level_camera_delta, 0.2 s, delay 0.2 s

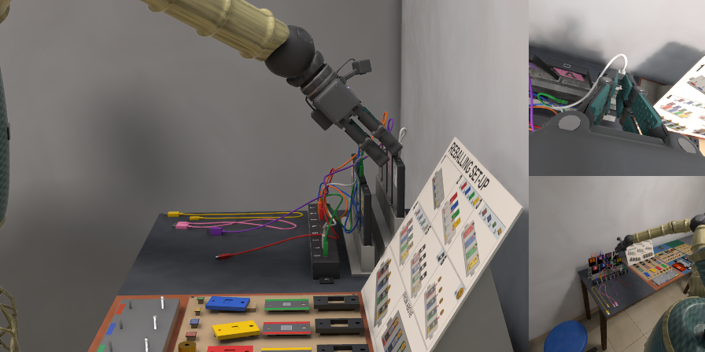R 195 309 1461, 68 73 -2, -3 0 -100, 10. Base. Camera 521, -1 23 97, 100 3 0

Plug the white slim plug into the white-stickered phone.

R501511500500500500490 B500500500
